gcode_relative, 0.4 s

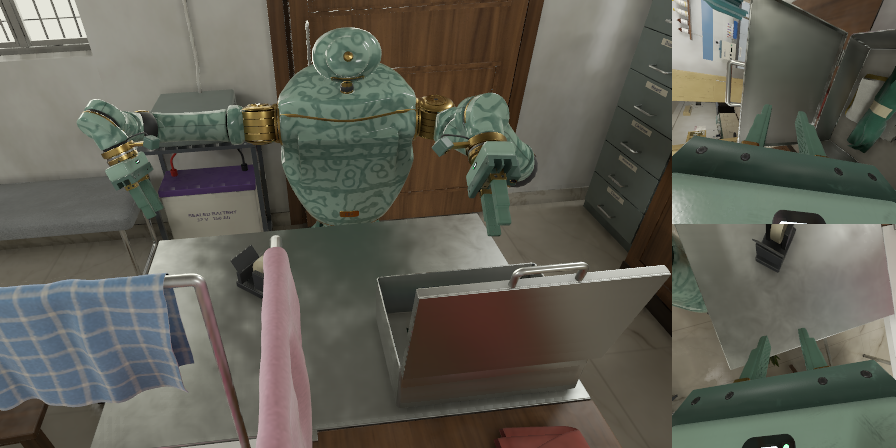R 469 -450 199, 24 35 -91, 97 1 26, 40. L 743 217 327, 87 -4 -49, -49 -4 -87, 34. Base. Camera 1332 -43 769, -81 0 -59, 2 100 -3

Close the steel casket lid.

T2 G91 G1 X37.0 Y2.0 Z20.6 A1.3 B-12.8 C2.2 S28.2
